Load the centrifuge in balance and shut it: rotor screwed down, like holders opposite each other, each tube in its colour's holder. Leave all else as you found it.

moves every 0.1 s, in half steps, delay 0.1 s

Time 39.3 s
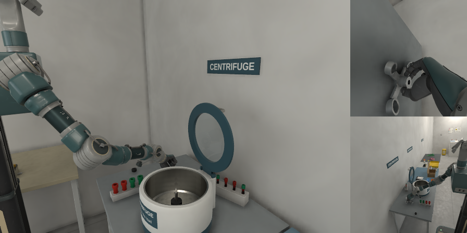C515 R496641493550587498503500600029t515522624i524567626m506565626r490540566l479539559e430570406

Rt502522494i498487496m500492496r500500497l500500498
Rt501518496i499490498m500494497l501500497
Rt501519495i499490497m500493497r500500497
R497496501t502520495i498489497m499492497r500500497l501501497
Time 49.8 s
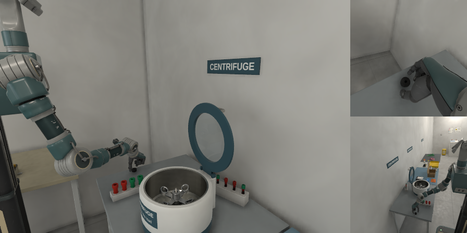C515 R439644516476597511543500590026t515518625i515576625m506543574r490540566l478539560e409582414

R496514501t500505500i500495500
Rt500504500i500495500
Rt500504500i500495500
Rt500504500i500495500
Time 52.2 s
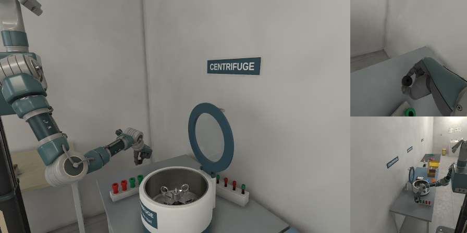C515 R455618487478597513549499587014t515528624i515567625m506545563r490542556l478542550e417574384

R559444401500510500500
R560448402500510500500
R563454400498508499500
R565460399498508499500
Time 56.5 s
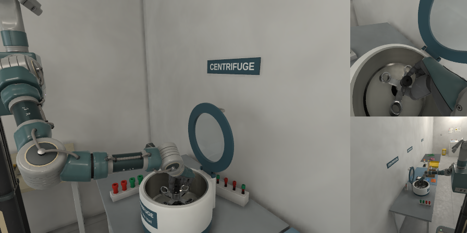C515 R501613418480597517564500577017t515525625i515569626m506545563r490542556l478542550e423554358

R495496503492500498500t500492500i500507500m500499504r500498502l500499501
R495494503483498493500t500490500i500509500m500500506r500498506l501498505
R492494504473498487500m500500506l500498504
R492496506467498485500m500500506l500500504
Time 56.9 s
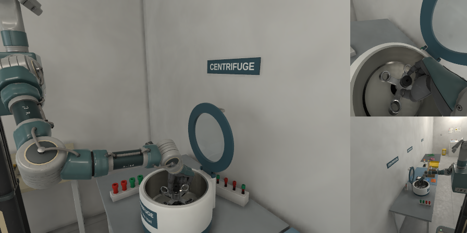C515 R501613418484599506564506577031t515516625i515578626m506545568r490540561l478540554e423552356

R492496504470498488500m500499505r500500502l501499504
R495496503479498493500m500499504r500500502l501499504
R496496501489500496500r500500502
Rr500500502l500500502
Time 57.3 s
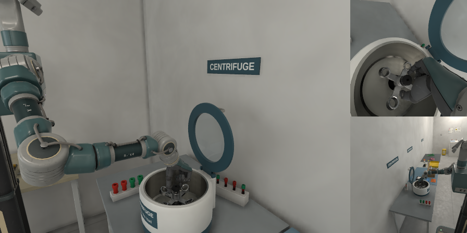C515 R500612418490599490564514576032t515515625i515579626m506544574r490540563l479539559e425551356

Rr500500502
R497500501r500500502
R499500497
R498500479
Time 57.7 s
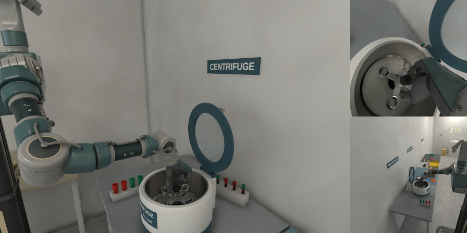C515 R500613418490599489564514576032t515514625i515579626m506544574r490540566l478539560e424551356

R497498457
R485498453
R474500464
R461500484500498500500
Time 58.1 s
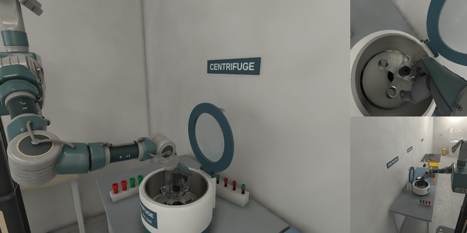C515 R499613409491599490564514575035t515514625i514584625m506544574r490540566l478539560e421547350

R455498504i501494500
R461500525i502495500
R469500545i503496500
R493502550500498500500
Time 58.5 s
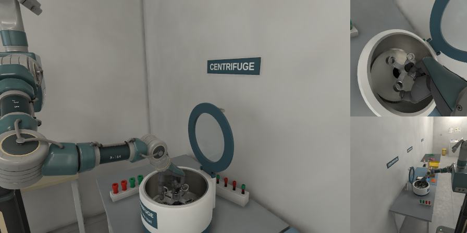C515 R492612411491599490564514575028t515514625i515571625m506544574r490540566l478539560e419546347

R518502543i501508501
R535502522i500510501
R542500501i499510500
R534500477i499508500
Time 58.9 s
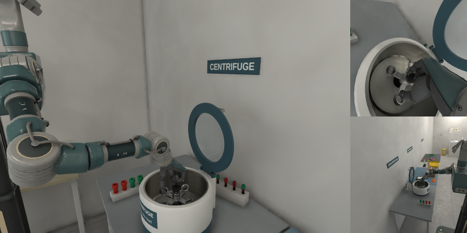C515 R497613417491599490563514576033t515515625i517581626m506544574r490540566l478539560e423550353

R518498464i498503500
R495496463i498500500
R476496469i498497500
R462498486
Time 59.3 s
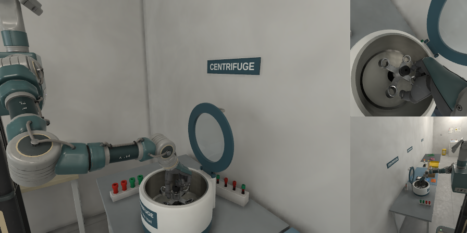C515 R498613409491599490564514576035t515514625i513586625m506544574r490540566l478539560e421547350

R456498505i501494500
R461500525i502494500
R469502545i503495500
R492502552i502502500
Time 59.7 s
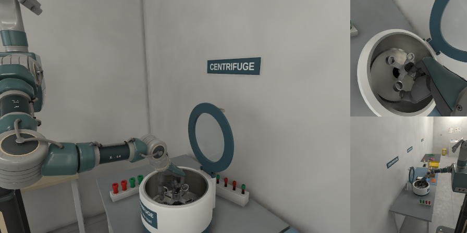C515 R492612411491599490565514575029t515514625i515572625m506544574r490540566l478539560e419546347

R518502543i501507500
R537502522i500509501
R544500499i499509501
R534498477i498508501
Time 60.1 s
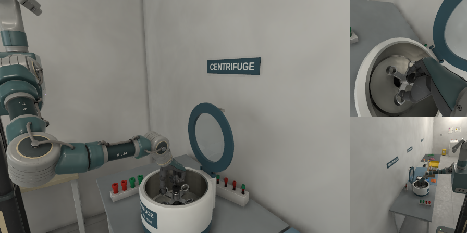C515 R497613417491599490563514576033t515515625i517581626m506544574r490540566l478539560e423550353

R518498464i498502500
R495496463
R476496469i499498500
R462498488i500497500
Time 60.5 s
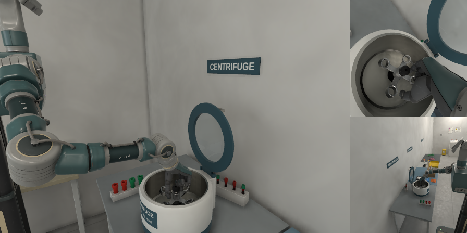C515 R498613409491599490564514576035t515514625i514585625m506544574r490540566l478539560e421547350

R456500505i501494500
R460500527i503492500
R465502546i503492500
R488502553i502501500
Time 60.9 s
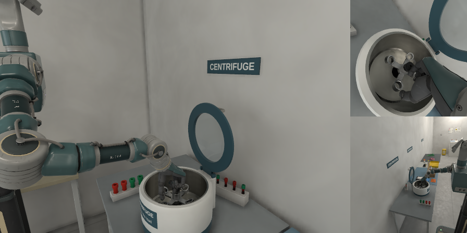C515 R492612411491599490565513575028t515514625i515571624m506544574r490540566l478539560e419545347

R517504545i501508501
R537504522i500510501
R544502499i499511501
R536500478i499509500
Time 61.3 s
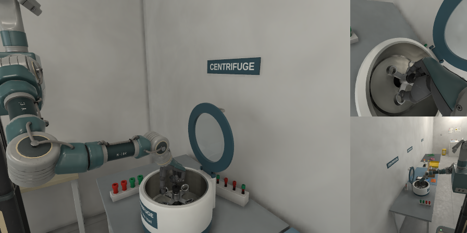C515 R497613417491599490563514576033t515515625i517580626m506544574r490540566l478539560e423550353

R520498464i498503500
R495496463
R476496469i499498500
R462498486i500496500
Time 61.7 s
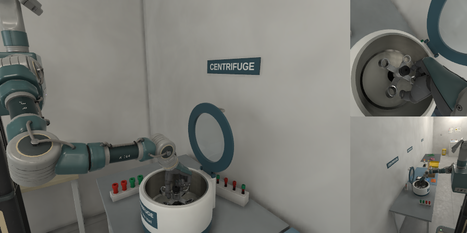C515 R498613409491599490564514576036t515514625i514586625m506544574r490540566l478539560e421547350

R456498505i501494500
R460500527i503492500
R467502546i503493500
R490502553
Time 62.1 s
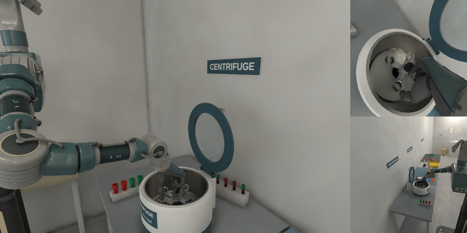C515 R492612411491599490565514575028t515514625i515571624m506544574r490540566l478539560e419546347

R518504543i501507501
R537504522i500510501
R544502499i499511501
R536498478i499509501
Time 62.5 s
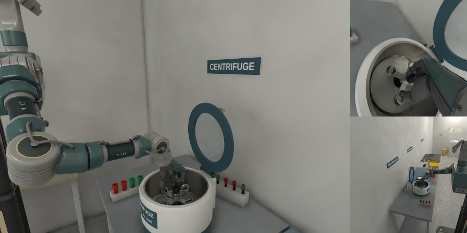C515 R497613417491599490563514576033t515515625i517580625m506544574r490540566l478539560e423550353

R520498464i498503500
R495496463
R476496469i499498500
R462498486i499497500
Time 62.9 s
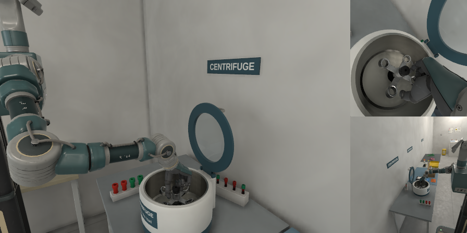C515 R499613409491599490564514576036t515514625i514586625m506544574r490540566l478539560e421547350

R456500505i501494500
R461500525i503492500
R465502546i503492500
R488502553
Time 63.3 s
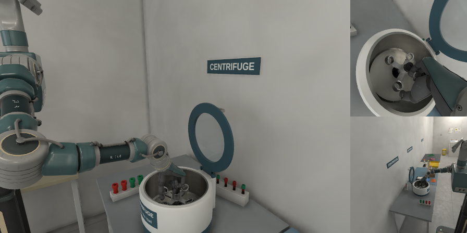C515 R492612411491599490565514575029t515514625i515572624m506544574r490540566l478539560e419545347

R517504545i501507501
R537504522i500509501
R544502499i499511501
R537498476i498509500
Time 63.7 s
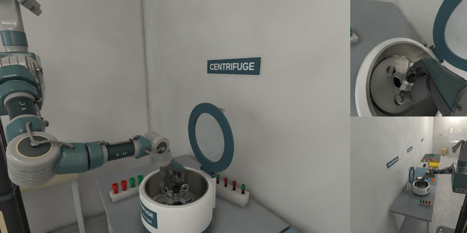C515 R497613417491599490563514576033t515515625i517580626m506544574r490540566l478539560e423550353

R520498464
R495496463i499500500
R476496469i500498500
R462498486i500496500
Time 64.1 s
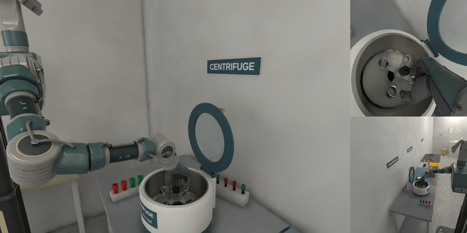C515 R498613409491599490564514576036t515514625i514586625m506544574r490540566l478539560e421546350

R456500505i501494500
R460500527i503492501
R467502546i503494501
R493502550
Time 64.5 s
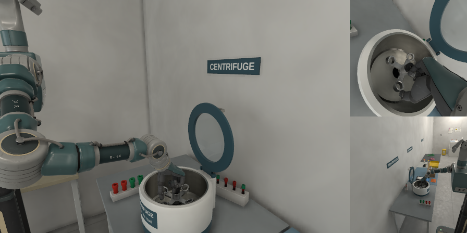C515 R492612411491599490565514575029t515514625i515572625m506544574r490540566l478539560e419545347

R520504542i501507501
R542502526i500509500
R549502511t500502500i499504500
R537502501506500494500i498498500
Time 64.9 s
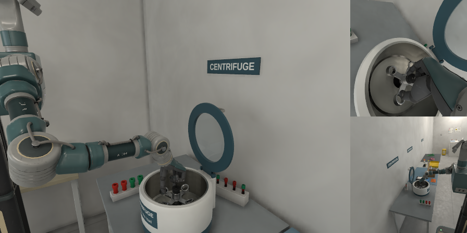C515 R498613418491599489563514576031t515515625i517578626m506544574r490540566l478539560e423550354

R513504504512500489500t500506499i499490499m500500499r500500499l501500499
R498506506514500488500t500510499i500488498m500500497r500500497l501500497
R496504505514500488500t500502500i500502500m500500501r500500501l501500500
Rr500500501l500500501
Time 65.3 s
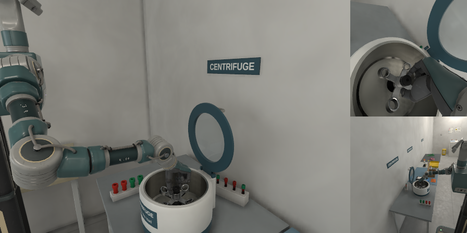C515 R501614418498600499564502577020t515522624i515570625m507544572r490540564l479539558e421552353

Ri499506501m500500502
R501498503501500498500i500502500
hold
R497498501i500499500
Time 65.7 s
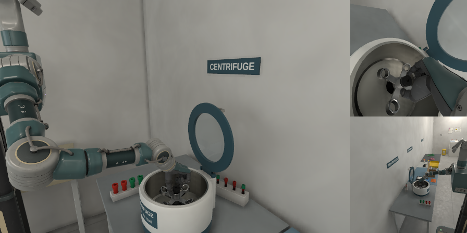C515 R501615418500600500564500577025t515519624i515575625m507544575r490540566l479539560e420552353

Rt500503500i500497500
Rt500505500i500495500
Rt500505500i500495500
Rt500504500i500495500
Rt500504500i500495500
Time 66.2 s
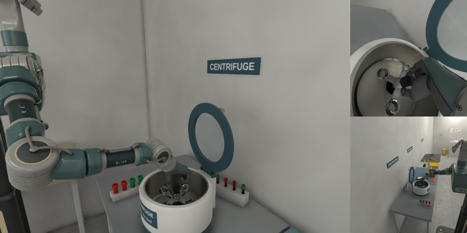C515 R501614418500600500564500577018t515524624i515570625m507544574r490540566l479539560e420552353

Rt500504500i500495500
Rt500504500i499500500
Rt500502499i500496499
Rt500506498i501492498m500500498r500500499l500500498
Rt501510497i502487496m500500497r500500497
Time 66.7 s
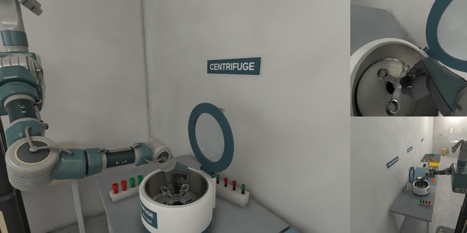C515 R501615419500600500564500577013t515527624i515566625m507544572r490540564l479539558e420552353

Rm500500497l501500497
Rt500511498m500500497r500500497
Ri501489497m500500497r500500497l501501497
Rm500500497
Rm500500497r500500497l500500498
Rm500500497l500500498
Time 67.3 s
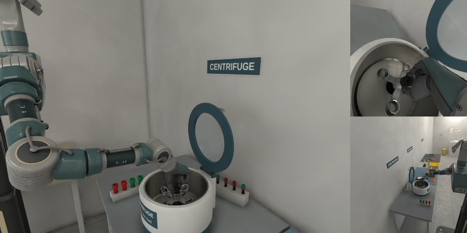C515 R501615419500600500564500577013t515527624i515566625m507544569r490540561l479540555e420552353

Rm500500497r500501497l500500498
hold
Rm500500497l500501498
hold
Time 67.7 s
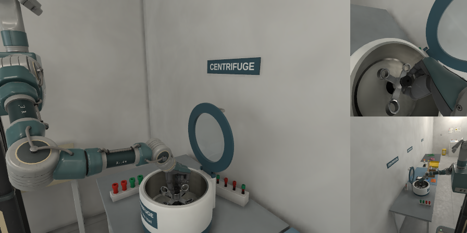C515 R501615419500600500564500577013t515527624i515566625m507544565r490541557l479540552e420552353

Rm500501498r499501499l500501499
hold
hold
Rr500502499l500501500
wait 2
Rt501506499i501494499m500500501r500499501l500499501
Rt500496500i500504500m500500502r500498502l500499502
Rt498495500i502505500m500500503r500499503
